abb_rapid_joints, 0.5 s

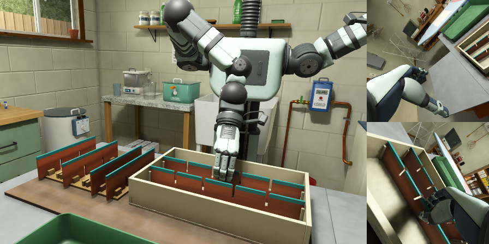R joints 115 5 49 102 56 18 8, 524 -56 62, -2 -4 -100, 100 -8 -2, 14, tips 13 26 105, 17 53 105, 3 52 105, -10 53 102. L joints 155 56 55 116 73 -9 -34, 468 283 312, 0 0 -100, -100 0 0, 81, tips 13 10 103, 18 -89 104, 3 -89 105, -11 -90 102. Torso joints 742. Base. Camera 1095 -84 334, -96 -14 -25, -15 99 3
T_ROB_R: MoveAbsJ [115.0,5.0,49.5,102.0,55.8,18.3,8.0], vmax, fine, tool0;
T_ROB_R: g_MoveTo 13.9;
T_ROB_R: Set_thumb [12.8,26.0,104.8];
T_ROB_R: Set_index [17.2,52.8,105.5];
T_ROB_R: Set_middle [3.3,52.3,105.5];
T_ROB_R: Set_ring [-10.1,52.7,102.5];
T_ROB_L: MoveAbsJ [155.5,55.7,54.9,115.6,73.2,-9.4,-33.9], vmax, fine, tool0;
T_ROB_L: g_MoveTo 80.6;
T_ROB_L: Set_thumb [12.6,10.3,103.3];
T_ROB_L: Set_index [17.7,-89.0,104.3];
T_ROB_L: Set_middle [3.4,-89.5,105.3];
T_ROB_L: Set_ring [-10.5,-90.1,102.1];
Set_torso [742.4];
Set_base [0.0,0.0,0.0];

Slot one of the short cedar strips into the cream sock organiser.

T_ROB_R: MoveAbsJ [123.1,10.0,51.6,106.5,55.7,13.0,3.1], vmax, fine, tool0;
T_ROB_R: g_MoveTo 19.7;
T_ROB_R: Set_thumb [12.8,23.5,104.8];
T_ROB_R: Set_index [17.2,55.3,105.5];
T_ROB_R: Set_middle [3.3,55.3,105.5];
T_ROB_R: Set_ring [-10.1,55.7,102.5];
T_ROB_L: MoveAbsJ [155.5,55.6,54.9,115.6,73.2,-9.4,-33.8], vmax, fine, tool0;
